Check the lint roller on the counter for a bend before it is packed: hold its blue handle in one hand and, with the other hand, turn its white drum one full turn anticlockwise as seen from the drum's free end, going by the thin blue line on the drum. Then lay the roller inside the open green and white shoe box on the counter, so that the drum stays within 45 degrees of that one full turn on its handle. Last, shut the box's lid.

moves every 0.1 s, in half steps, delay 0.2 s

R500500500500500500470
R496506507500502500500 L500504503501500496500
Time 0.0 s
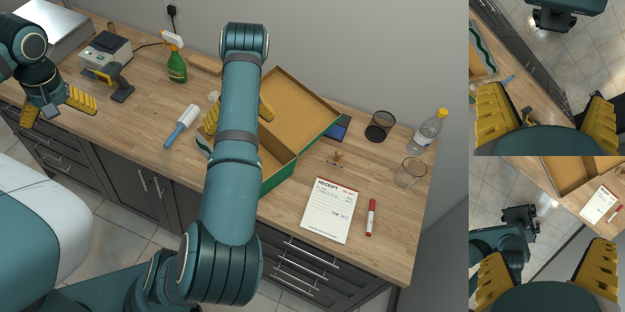C556 R509641365500600500595500532087e501612283 L416645369500600500405500468087e377611295

R487516521500506500500 L500510508502502491500
R475532540500510500500 L499518516502502483500
R466544558500514500500 L498526523503504476500
R460554569500518500500 L499532528505504470500
R456560576500520500500 L499536531505504467500
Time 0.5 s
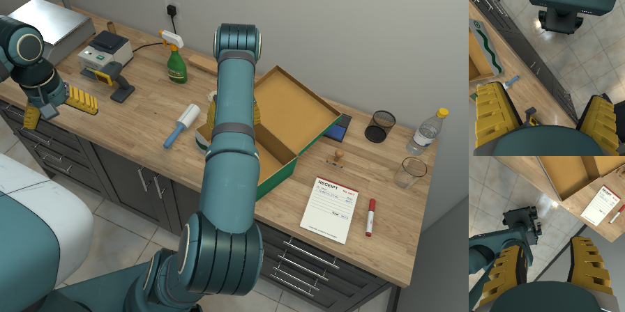C556 R506646371500600500596500527058e501612286 L416647371508600501405508469087e376611295

R453564579500520500500 L499538531505506464500
R453564582501520501500 L500540533506506463500
R453562579501520501500 L500538533508506464500
R453562579503520500500 L500538530507506466500
R452564580501522499500 L500538530505506464500
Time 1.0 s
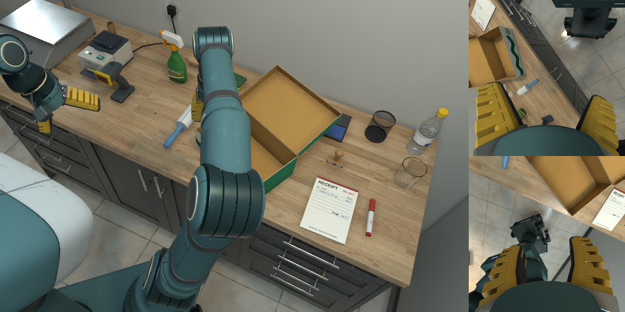C556 R494662390500600499600500510058e503611304 L416657379537593505411537475087e371612297

R452564580500522500500 L500538533506506463500
R452564580501520501500 L498538533506504463500
R455562580503520500500 L499538531505504464500
R453562579503520500500 L500538530505506464500
R452562580500520500500 L500538533505506464500
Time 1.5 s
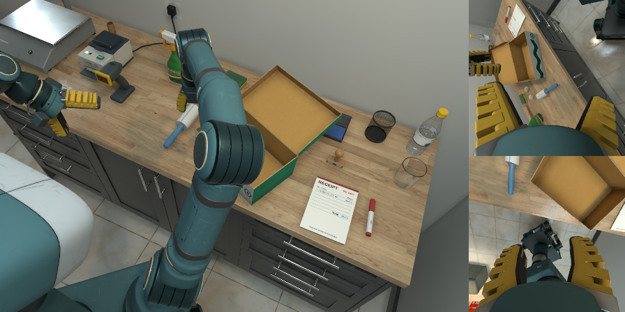C556 R482678410500600499600500491058e503615327 L416666387565576507426565482087e366615302

R452564580500522500500 L498540533506506463500
R455564580501522501500 L499538531505504464500
R456564579503520500500 L499538528505504464500
R456568579503520500500 L500538530506506463500
R456574573501518499500 L499538534506506463500
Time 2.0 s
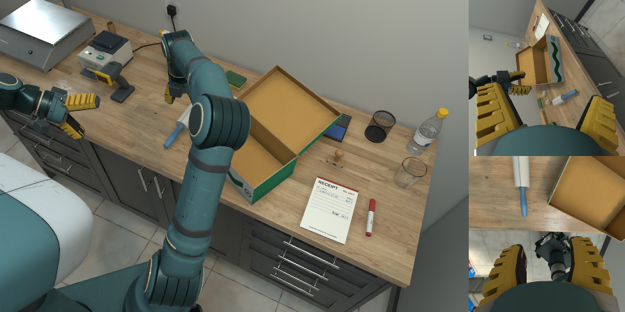C556 R470694431500600499596500472058e499625351 L416676395585552506449585489087e360622313

R462580566501516499500 L498538533507504466500
R468588557501514501500e474564565 L499538531507504466500
R474596547501512501500e479562556 L499538531506504463500
R482600535503510500500e483556546 L500536530505506464500
R487596523501506499500 L499532526504506469500
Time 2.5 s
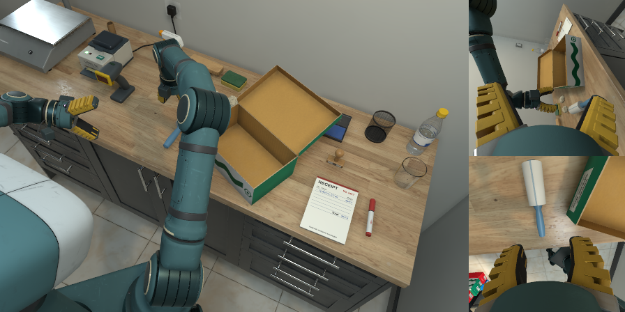C556 R460714447500600499591500459058e491640371 L416686403597522504478597496087e353634327

R495580512 L498526520503504476500
R499556504 L499520516503502481500
R501534501501500501500 L500512508502500489500
L500504503501500496500
hold
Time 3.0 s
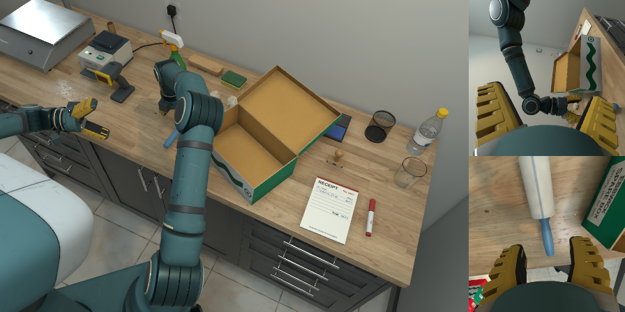C556 R458734452500600499590499455058e487652380 L416693409600500501500600499087e348650338

hold
R500502500
R497514500 L500502500506500500500
R497530500 L500500500514500499500
R497554500 L500500500524500500500
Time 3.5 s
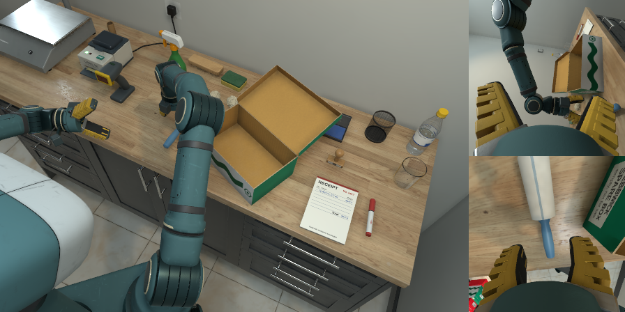C556 R458736452500600500589500455058e487653380 L416693409600498501502600500087e348651339

R497570500 L499500501530500500500
R496576499 L499502501534500501500
R497566500 L500500500537500501500
R497554500 L500500500540498501500
R500536500501500499460 L500500500540498501500
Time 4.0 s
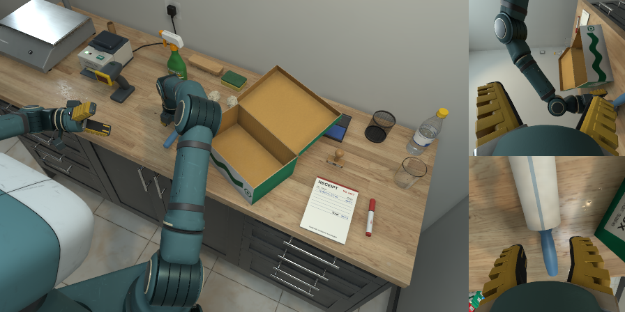C556 R457751452500600500590500455058e486659384 L415693409600498500501597524087e346652339

R500518500501500499460 L500500500537500501500
R500508500500500500460 L501500499534500501500e500500500
L500502500524500500500
R500500500500500500467 L500500500517500499500
hold
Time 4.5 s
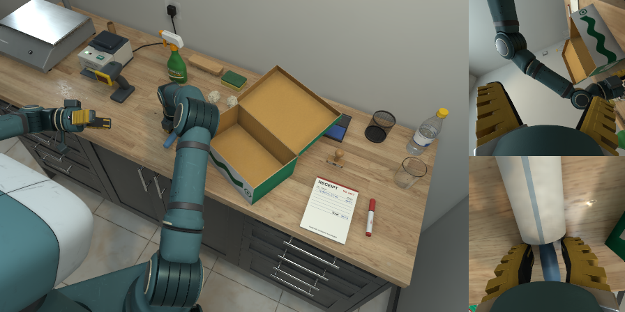C556 R457758452500600500589500455028e485664386 L416693409600499501501584554087e345653338

L500500500503500500500
hold
R500500500
hold
hold
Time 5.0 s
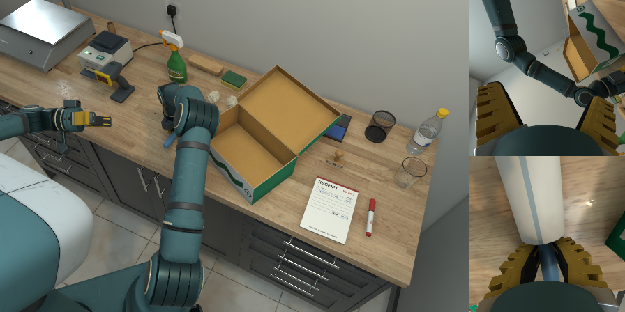C556 R457758452500600500589500455018e484664386 L416693409600499501501581559087e345653339

hold
hold
R500482500 L503502503507500501500
R500460500500498500500 L506504505514500499500
R499434501501488501500e515468484 L510506507523500499500
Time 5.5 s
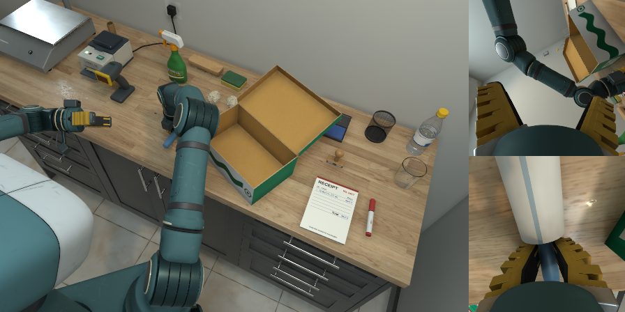C556 R457757452501600500589500455018e484664386 L416693409600499501501581559087e345653339

R500422500500476500500e519466482 L513508509527498500500
R503430500500468500500 L516510512534498501500
R500440500500462500500 L516510515537500501500
R500450500499460499500 L516512515537500501500
R500448500499458499500 L518510516538498499500
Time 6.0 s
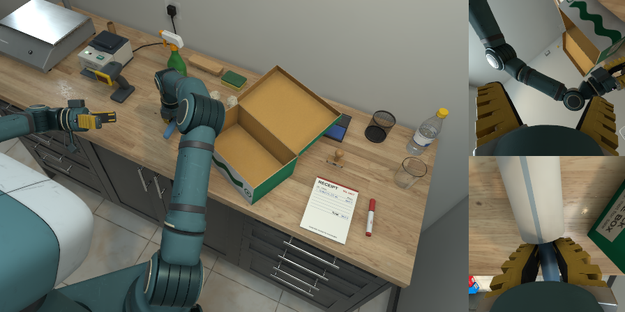C556 R457741452500600501596500472018e488656382 L419696412600498501500565576087e345656341

R504452498500460500500 L519512515538498499500
R505454497500460500500 L518512513537500501500
R508456494500460500500 L518512513537500501500
R510460492500460500500 L516510515538498499500
R512464492500460500500 L518512513538498499500
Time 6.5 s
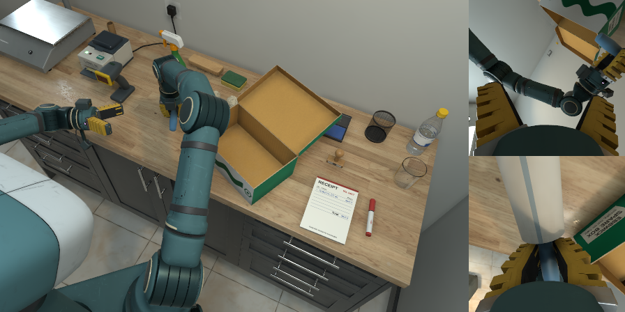C556 R457729451500600500600500508018e490652379 L424698416600499500500536593087e346661345

R514464491500460500500 L518510513537498501500
R518468489500460500500 L516510515537500501500
R519470488500458500500 L518510513538500499500
R522474485500458500500 L519512515538500499500
R523476483500460500500 L518512516537498501500
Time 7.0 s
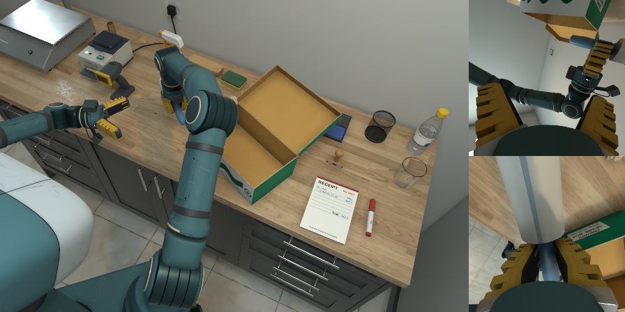C556 R461720449500600501590500543018e494647375 L428701419600498500500502600087e348667348

R526478483500460500500 L516512515537498501500e513516512
R527480482500460500500 L518510513537498501500
R529482480499460499500 L518512513537500501500
R531484480500460500500 L519510515538500499500
R534488477499462501500 L516512515537498498500
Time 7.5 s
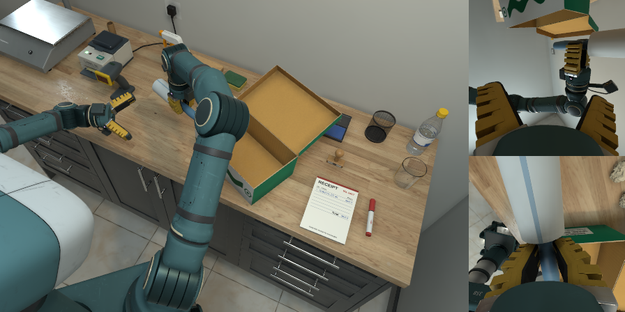C556 R468714444500600501568499573018e500643370 L433704423600499501499469595087e351672351

R538490475499460501500 L518510513538498499500
R538492475500460500500e533488476 L518510513537498501500
R538494475500460500500 L518510513537500501500
R538492475500460500500 L516512515537500501500
R537492474500460500500 L518512513535500500500
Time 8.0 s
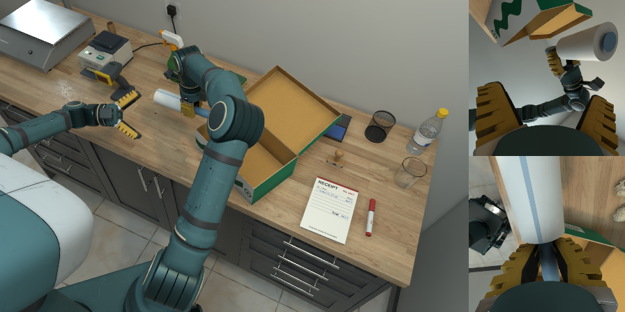C556 R476711439500600500542500591018e507639364 L437707426600498501498442581087e353678355

R537492474500462500500 L516510512533498500500
R535496475499464499500 L515508511530498500500
R526496483499472499500 L510508509524500500500e507522507
R518498489500482500500 L509506508518500500500e500526503
R510498495500492500500 Le499514501
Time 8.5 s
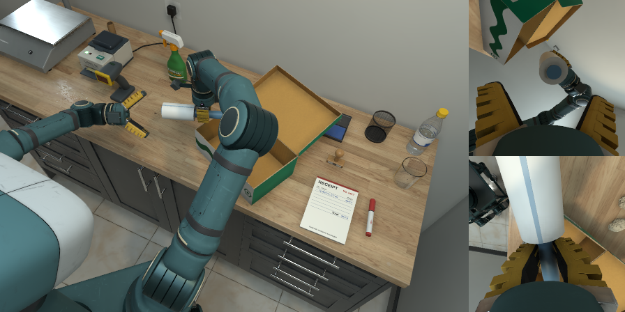C556 R486710432500600500505500600018e513635357 L441710430600498501498419558087e357684357

hold
hold
hold
L508500500506500500500
L520500499511500499500e501516501
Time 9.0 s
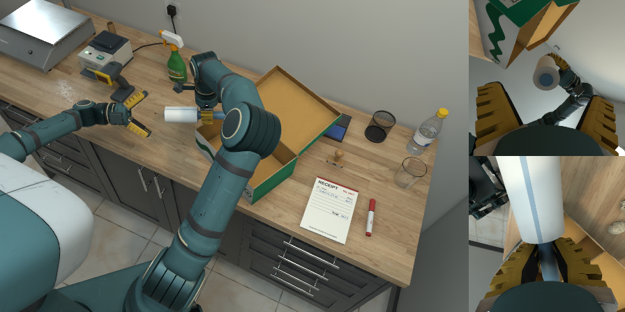C556 R488709431501600500500500600018e514635355 L442710431600498501498415553087e357687358

L535500500521500500500e500542503
L543502501527500500500e505562507
L550500502533500500500e510570507
Re499502499 L552500501535500500500e520568507
L554498500535498500500e529566510
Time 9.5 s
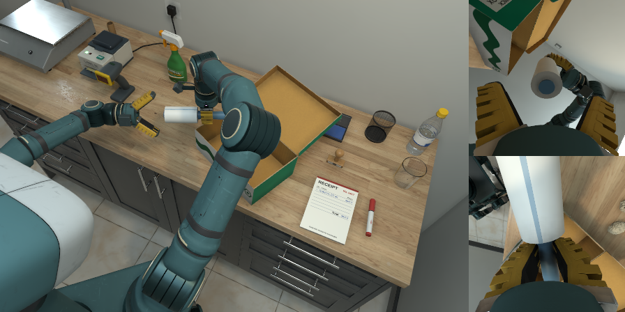C556 R488710431501600500500500600018e514635355 L449710431600498500498408539087e358694359

L548498500530498500500e529558504
L537500501521498500500e527540506
L525502499514500499500e518530500
L514500499e511518499
Le504504501
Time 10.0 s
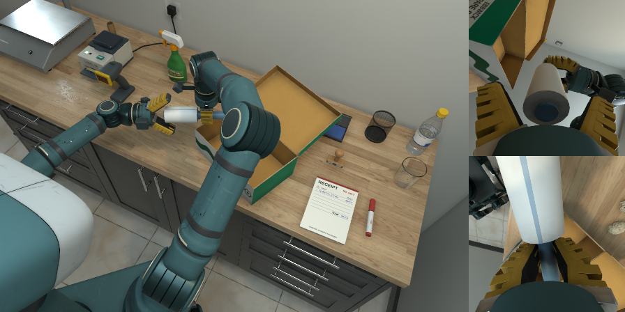C556 R488709431501600500500500600018e514635355 L461710431600498500498401514087e365709360

hold
L500500500500500500460
L500498500500500500460
L500500500500500500460e501508499
Le501510499
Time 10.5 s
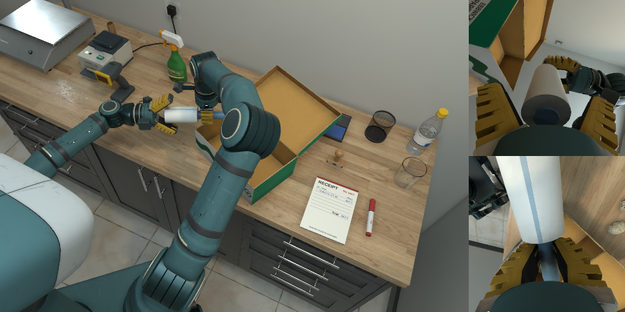C556 R488709431501600500500500600018e514635355 L462710431600498500498401512087e366711361

L500502500500500500460
L500498500500500500460
L500498500500500500490
L499498501500500500490
L499500501500498500490
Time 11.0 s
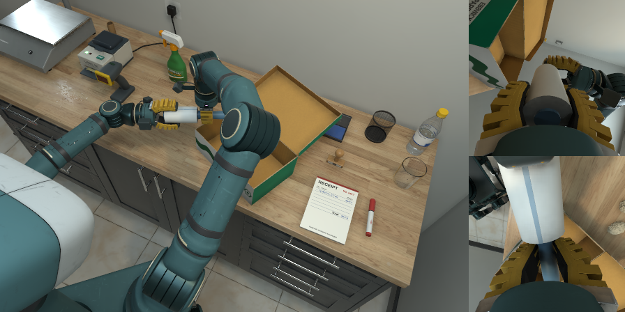C556 R488709431500600500499500600018e514635355 L463710431600498500498401512049e366712361

hold
hold
R501500499500500500500
hold
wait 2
L497500500473500500500
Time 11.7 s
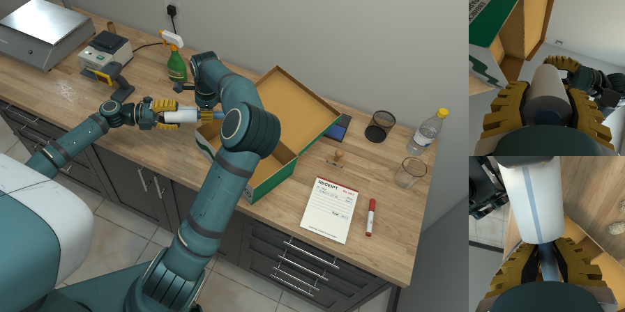C556 R488709431500600500499500600018e514635355 L463710431600498500498401512049e366712361

L497500500442500499500
L499500501412500499500
L499498501395502500500
R500500500 L499498501384502501500
L497500500381502501500
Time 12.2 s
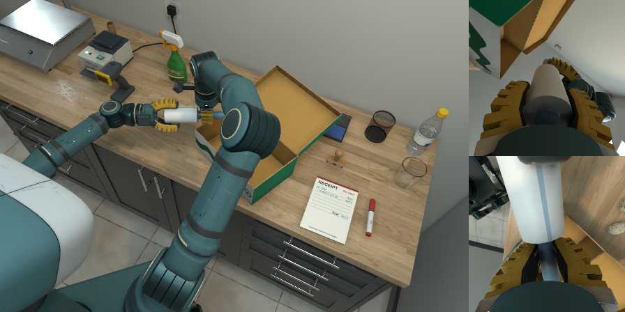C556 R488709431500600500499500600018e514635355 L463710431600498500498416554049e366709361

L499500499384502501500
L499500499384502501500
L500500500383502502500
L500500500383504502500
L500500500381504501500
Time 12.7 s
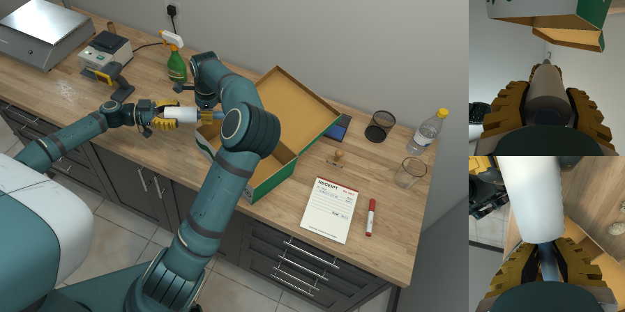C556 R488709431500600500499500600018e514635355 L463710431600498501499504600049e366701361

L499500499384502501500
L499498499384502501500
L499498499384504501500
L500498500382504499500
L500500500382504499500
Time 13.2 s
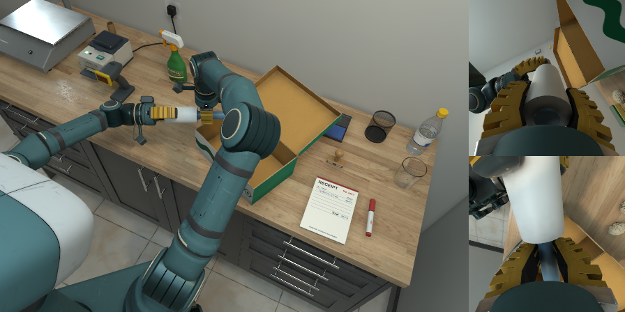C556 R488709431500600500499500600018e514635355 L462710431600499501501588547049e368692362

L499500499382504499500
L500498497382504499500
L500498497384504501500
L500498497381504501500
L499498499385502499500
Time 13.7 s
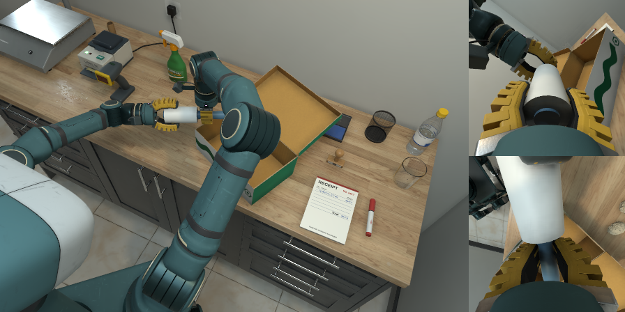C556 R488709431500600500499500600018e514635355 L462710431600499500501585447049e372686362

L499500499382502499500
L500500500384502498500
L500500500382502499500
L500498500384502501500
L499498499384502501500
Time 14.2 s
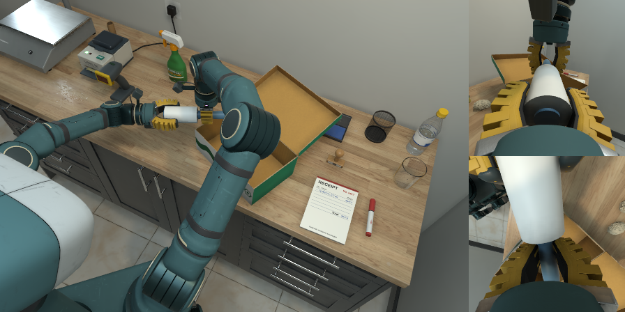C556 R488709431500600500499500600018e514635355 L463710431600498500500496400049e375681362

L500500500385502499500
L500500500384502498500
L499500501382502499500
L497498500387502500500
L499498499402502501500
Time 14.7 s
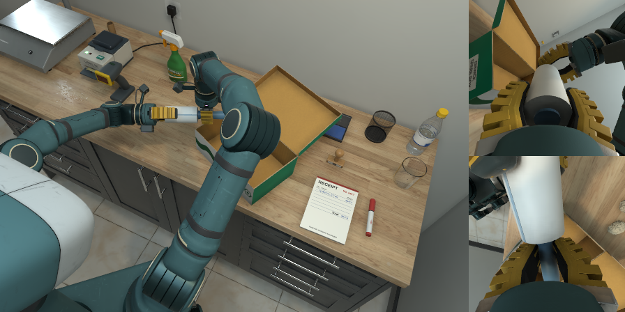C556 R488709431500600500500500600018e514635355 L463710431600498500498412452049e379677361

L500500500422502500500
L500500500456502498500
L499500501483500498500
hold
hold
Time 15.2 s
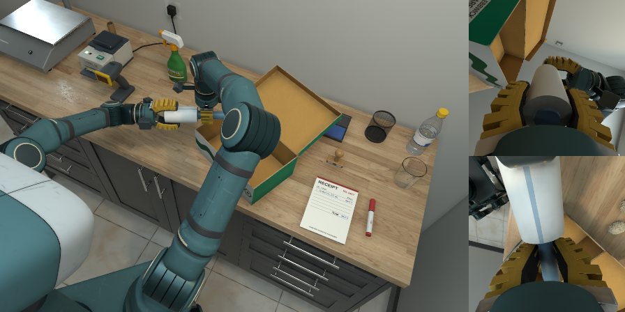C556 R488709431500600500500500600018e514635355 L463710431600498500498401517049e381675361

L500500500500500500532
hold
hold
hold
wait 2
L497500500
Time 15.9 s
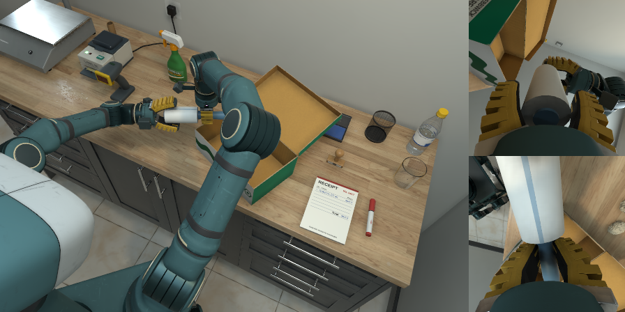C556 R488709431500600500499500600018e514635355 L463710431600499501498402518079e381675361

L484500499
L466500499
L442502499
L425502500
R508502497500506500500 L416502500
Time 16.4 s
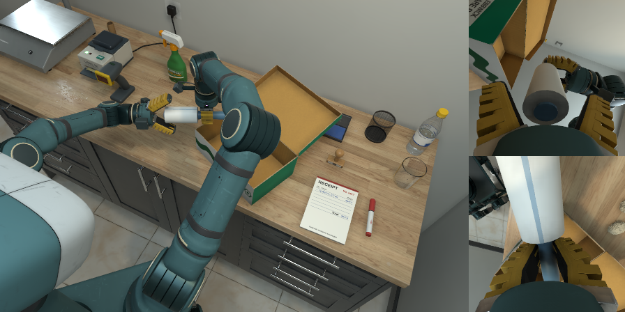C556 R488710431500600500499500600018e514635355 L459710431600498501498402518083e379674361

R519506493500514500500 L419500500
R536510490500524500500 L436500499
R545514486499532501500 L459500498
R554516484500538503500 L480500501
R557518484500540500500
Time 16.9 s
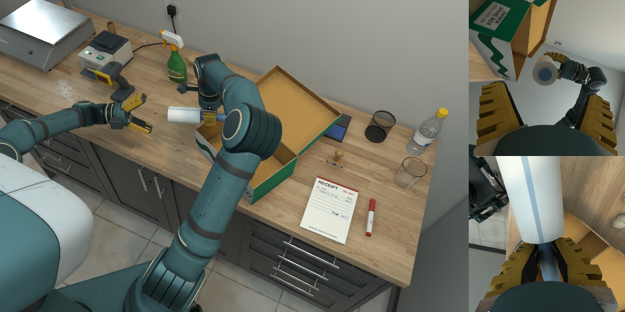C556 R492711430501600500508500600018e515634353 L440710431600498501498402518083e369673358

R557518484500542500500
R556518483500542500500 L501500499
R556518483500540500500
R556522483500540500500
R557532484500540500500
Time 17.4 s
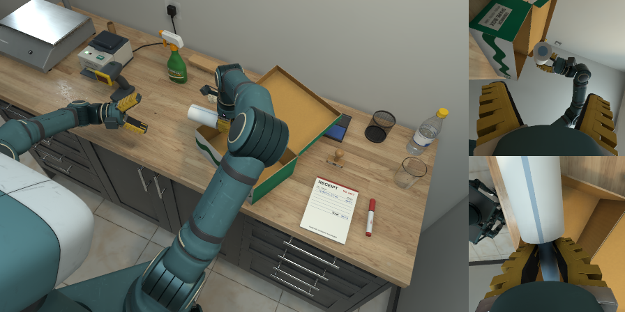C556 R506715426500600500543500590018e518633349 L437710431600498501498402518083e367673358

R557546484500540500500e523512499
R547570486500534500500
R538592488500528500500
R522610493500516500500
R507612498
